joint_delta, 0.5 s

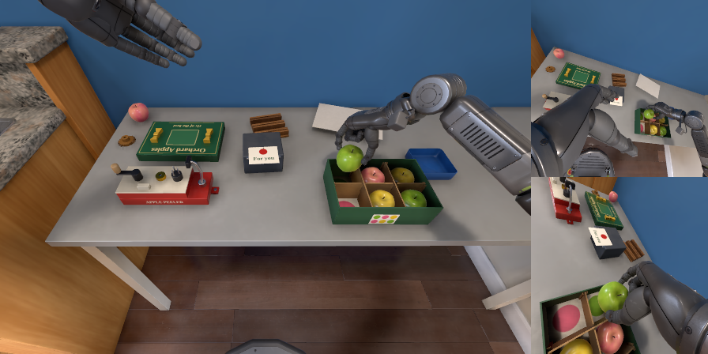R joints 67 46 -54 85 83 -69 -13, 560 -219 142, -6 6 -100, 71 70 0, 39, tips 15 8 125, 15 80 125, 6 45 62, -10 43 56, -22 41 51. L joints 91 42 -39 113 85 -95 111, 433 96 450, 3 -81 -59, -89 -28 35, 96, tips 15 12 123, 21 -106 124, 4 -106 125, -13 -107 122, -28 -104 102. Torso joints 283. Base. Head 0 46. Camera 97 0 571, 66 0 -75, 0 -100 0

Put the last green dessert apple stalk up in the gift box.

R441493477475484574465485t501515499i501486498m500500500r500500500l500500500 L497501500501499502500500 T501 E500500
